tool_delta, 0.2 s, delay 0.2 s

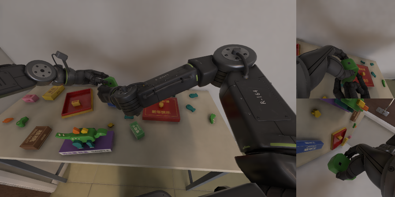R -159 305 365, -11 28 95, -95 25 -18, 48, tips 13 6 105, 20 66 105, 5 67 106, -8 33 56, -18 33 50. L -179 271 389, 91 42 -2, 11 -28 -95, 34, tips 16 -15 104, 20 -62 105, 6 -61 105, -9 -36 47, -18 -35 43. Base. Camera 498, 0 70 72, 100 0 0

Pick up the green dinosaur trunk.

R500500500500500500481t504544486i498479495m499480493r500500497l501501497 L500500500500500500485t502462485i498520494m499520492r500500500l500500500 B500500500
